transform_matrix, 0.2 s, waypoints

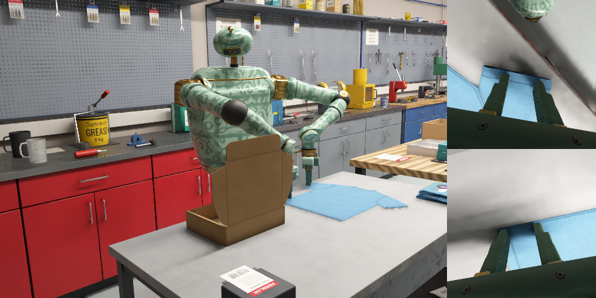R 349 25 18, 0 0 -100, -12 99 0, 35. L 257 250 21, 1 0 -100, -63 78 -1, 35. Base. Camera 1516 -1028 525, -82 54 -19, 55 83 -4
right matrix: -0.993 -0.115 -0.003 0.349 -0.115 0.993 0.003 0.025 0.003 0.003 -1.000 0.018; gripper: 0.035
left matrix: -0.778 -0.629 0.012 0.257 -0.629 0.778 0.002 0.250 -0.010 -0.006 -1.000 0.021; gripper: 0.035
base: 0.000 0.000 0.000

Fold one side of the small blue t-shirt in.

right matrix: -0.993 -0.115 -0.003 0.348 -0.115 0.993 0.003 0.025 0.003 0.003 -1.000 0.016
left matrix: -0.778 -0.629 0.012 0.257 -0.629 0.778 0.002 0.250 -0.010 -0.006 -1.000 0.018
